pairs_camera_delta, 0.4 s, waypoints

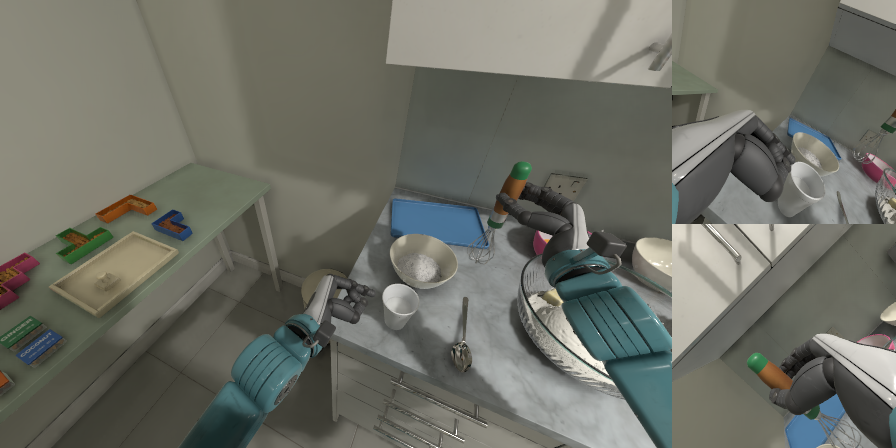R 295 -49 450, -52 -56 65, 85 -38 36, 23, tips 14 33 123, 20 70 126, 4 70 127. L 62 132 495, 89 10 44, 28 64 -72, 0, tips 21 -44 80, 17 -48 125, 6 -44 75. Base. Head 12 41. Camera 558, 0 -75 -66

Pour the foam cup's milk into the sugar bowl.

R: position x=+12 y=-1 z=+2 rotation rx=+0.0 ry=+0.9 rz=+0.8 grip=-15 thumb thumb_x=+5 thumb_y=+26 thumb_z=-11 index index_x=+0 index_y=-17 index_z=-4 middle middle_x=+0 middle_y=-11 middle_z=-3 | L: position x=+0 y=+0 z=+0 rotation rx=+0.1 ry=-0.1 rz=+0.0 thumb thumb_x=+1 thumb_y=-1 thumb_z=+0 index index_x=+0 index_y=+0 index_z=+0 middle middle_x=+0 middle_y=+0 middle_z=+0 | base forward=+0 left=+0 turn_left=+0.0
